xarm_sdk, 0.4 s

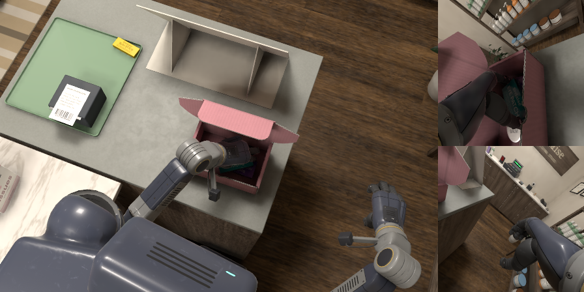R 455 -290 1031, 24 6 -97, 94 24 24, 60, tips 15 9 124, 21 84 125, 4 84 125, -12 85 122, -27 87 109. L 440 77 917, 17 13 -98, -66 75 -2, 96, tips 15 9 124, 23 -104 125, 6 -103 126, -10 -43 56, -22 -42 51. Base. Camera 80 -52 2096, 30 15 -94, 46 -89 0
right.set_servo_cartesian([454.6, -290.4, 1031.2, 165.9, -0.1, 104.1])
right.set_gripper_position(532)
right.move_thumb(14.9, 9.3, 124.5)
right.move_index(20.9, 84.3, 125.3)
right.move_middle(3.7, 84.5, 125.2)
right.move_ring(-12.0, 84.7, 121.5)
right.move_little(-27.4, 86.6, 108.8)
left.set_servo_cartesian([439.9, 76.9, 916.6, -179.1, 12.0, -138.5])
left.set_gripper_position(850)
left.move_thumb(14.6, 8.6, 123.6)
left.move_index(23.3, -104.2, 124.8)
left.move_middle(5.7, -102.6, 125.6)
left.move_ring(-9.9, -42.8, 55.6)
left.move_little(-21.9, -41.7, 51.1)
base.move(0.0, 0.0, 0.0)

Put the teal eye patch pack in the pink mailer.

right.set_servo_cartesian([454.5, -290.2, 1031.2, 166.0, 0.0, 104.1])
right.move_thumb(14.8, 10.1, 124.3)
right.move_index(21.0, 84.2, 124.9)
right.move_middle(4.2, 84.8, 125.3)
right.move_ring(-11.9, 85.5, 121.6)
left.set_servo_cartesian([439.9, 77.1, 916.4, -179.2, 12.1, -138.6])
left.set_gripper_position(848)
left.move_thumb(14.6, 11.5, 123.4)
left.move_index(23.3, -105.9, 124.2)
left.move_middle(5.8, -105.2, 125.7)
left.move_ring(-10.0, -43.0, 55.3)
left.move_little(-21.6, -41.7, 51.1)
base.move(0.1, 0.0, 0.0)
